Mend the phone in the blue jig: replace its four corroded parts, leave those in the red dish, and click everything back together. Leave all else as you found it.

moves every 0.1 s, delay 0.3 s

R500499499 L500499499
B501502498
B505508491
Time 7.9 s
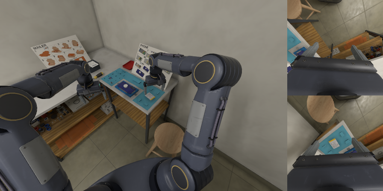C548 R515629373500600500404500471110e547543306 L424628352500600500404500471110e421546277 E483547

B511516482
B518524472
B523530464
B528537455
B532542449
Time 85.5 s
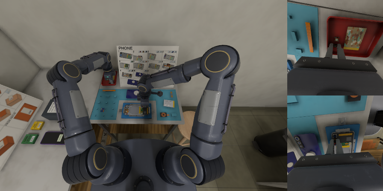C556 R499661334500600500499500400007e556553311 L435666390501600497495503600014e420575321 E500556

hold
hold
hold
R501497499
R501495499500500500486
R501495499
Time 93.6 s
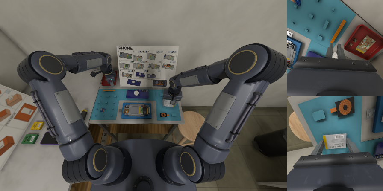C556 R543665341500600500401500516074e568545299 L441654371498600498453500589014e420556308 E500556

L518499470501480501500
L517499471501480501500
L517499471501480501500
L517499472501480501500
L517500472501481501500
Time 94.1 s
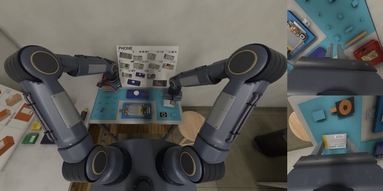C556 R543665341500600500401500516074e568545299 L450654356497600499425498566014e425548301 E500556

L517500471501480501500
L517499471501480501500
L517499471501480501500
L517501471502481501500
L516505473502481501500
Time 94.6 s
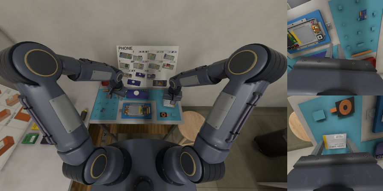C556 R543665341500600500401500516074e568545299 L459654342495600500407495536014e431541295 E500556

L515510474501482501500
L510514483501488501500
L505515492500495500500
L501510497
L500504498
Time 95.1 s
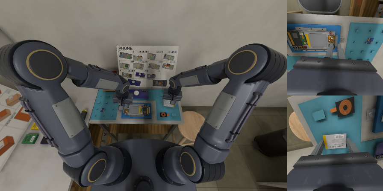C556 R543665341500600500401500516074e568545299 L467657328493600500400493504014e439537291 E500556

hold
hold
L500503500
L499506500
L499507499
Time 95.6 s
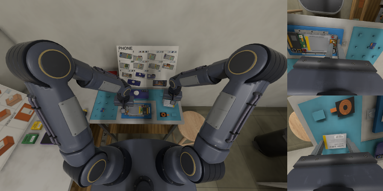C556 R543665341500600500401500516074e568545299 L468661327493600500400493501014e442538293 E500556

L499506499
L500503499
hold
L500501499501500500486
hold
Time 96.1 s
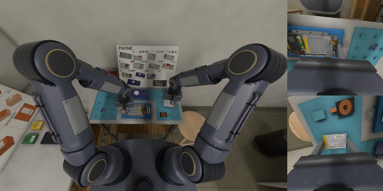C556 R543665341500600500401500516074e568545299 L467663327493600500400493501014e443539295 E500556

hold
hold
R500499499
L500501500500500500500
hold
hold
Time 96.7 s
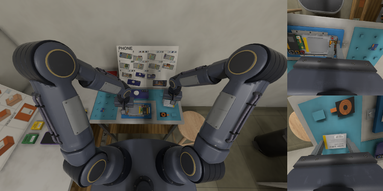C556 R543665341500600500401500516074e568545299 L467663327493600501400493501006e443539295 E500556

L500501500498500500500
L501500499497500500500
L501497499497500500500
L500491501498500500500
L496481506
L489474514
L478480527500499500500
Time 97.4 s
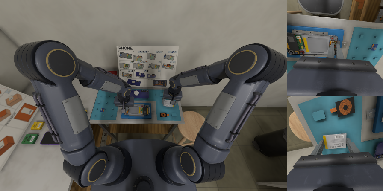C556 R543665341500600500401500516074e568545299 L467663327492600497400492501006e443540295 E500556

L469488539501499500500
L464495545501498500500
L463498546
L463499547501499500500
L465499546502499500500
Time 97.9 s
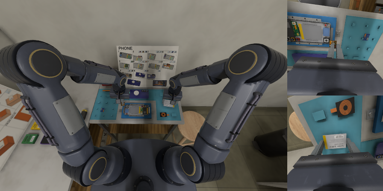C556 R543665341500600500401500516074e568545299 L459654338493600496400493500006e436539294 E500556

L464499548
L464499547502499501500
L463500547502499501500
L465501546502498500500
L465505545
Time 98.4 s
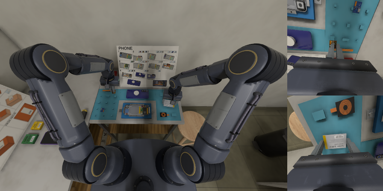C556 R543665341500600500401500516074e568545299 L441654362493600498400493498006e430547303 E500556

L469509540501499500500
L479513528
L490514514
L498508504502500501500
L499503500
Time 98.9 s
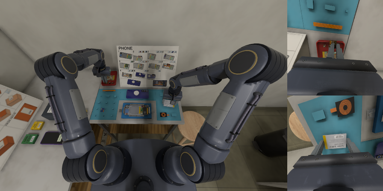C556 R543665341500600500401500516074e568545299 L423656385493600499400493496006e425563315 E500556

hold
hold
L501505500
L501512500
L500515500
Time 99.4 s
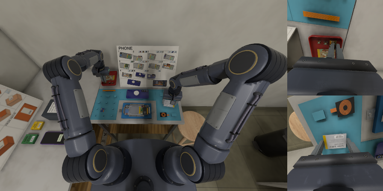C556 R543665340500600500401500516074e568545299 L420660389493600500400493495006e425567318 E500556

L500511499500500500510
L501506499500500500507
hold
hold
hold
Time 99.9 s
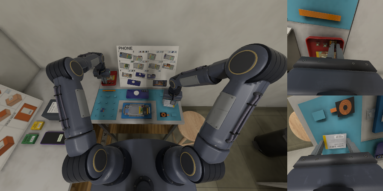C556 R543665341500600500401500516074e568545299 L420665389493600500400493495006e425570320 E500556

hold
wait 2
L500492499
L500484498
L501474489e494483488
L502471477500500499500e492473480
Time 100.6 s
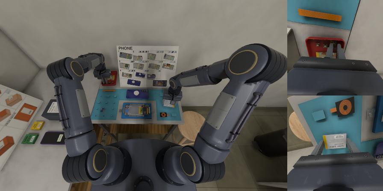C556 R543665341500600500401500516074e568545299 L420666389493600500400493495013e425570320 E500556

L502476462500501498500
L504486451
L504495445499502498500
L505498444499502498500
L504500445500501498500
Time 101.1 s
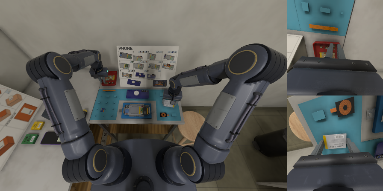C556 R543665340500600500401500516074e568545299 L421655378494600501400494496013e422559311 E500556

L505500445500501498500
L504500445499502498500
L504502445499502498500
L504509450500502498500
L504516456500501498500
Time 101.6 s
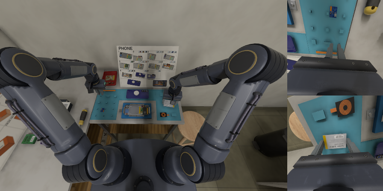C556 R543665341500600500401500516074e568545299 L423654350497600501400497499013e419544294 E500556

L502519472
L501516488
L501509497
L500503499
hold
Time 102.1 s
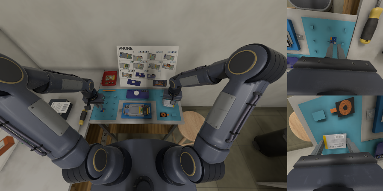C556 R543665341500600500401500516074e568545300 L425661330500600501400500501013e417539283 E500556

hold
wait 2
L500504499
L500509499500501500500
L500511499
L500509499
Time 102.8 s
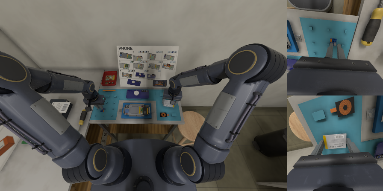C556 R543665341500600500401500516074e568545299 L425663330500600500400500501013e417540285 E500556

L500505499
hold
hold
L501499500500500500487
hold
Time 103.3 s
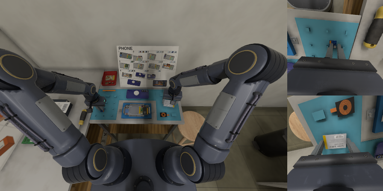C556 R543665341500600500401500516074e568545299 L425667330500600500400500502013e417542289 E500556

hold
hold
hold
hold
hold
hold
